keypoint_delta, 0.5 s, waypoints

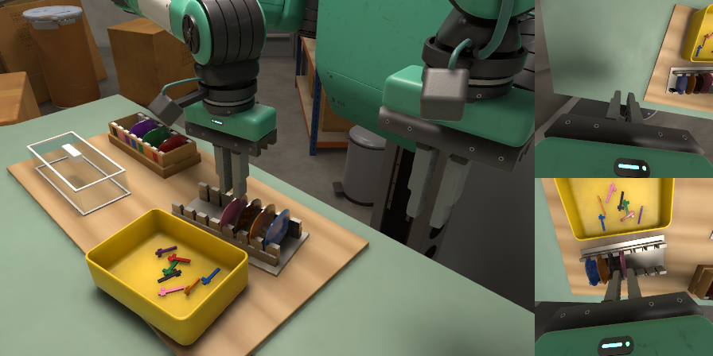R -46 314 451, 0 100 0, -85 0 53, 12. L 154 231 296, 1 100 0, -73 1 68, 12. Camera 1267, 0 56 83, 100 0 0

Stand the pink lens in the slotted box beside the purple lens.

R500533501500500499500500499 L500500499500500502500500502
